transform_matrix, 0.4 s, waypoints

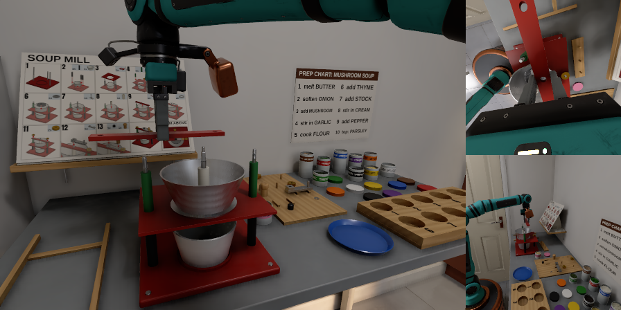R 553 312 269, 0 2 -100, 99 16 0, 28. Base. Camera 65 265 353, 95 -18 -26, -18 -98 1
matrix: -0.161 0.987 -0.004 0.553 0.987 0.161 0.017 0.312 0.017 -0.001 -1.000 0.269; gripper: 0.028
base: 0.000 0.000 0.000

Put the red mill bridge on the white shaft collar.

matrix: -0.150 0.989 -0.001 0.523 0.989 0.150 0.006 0.238 0.006 0.000 -1.000 0.272; gripper: 0.000
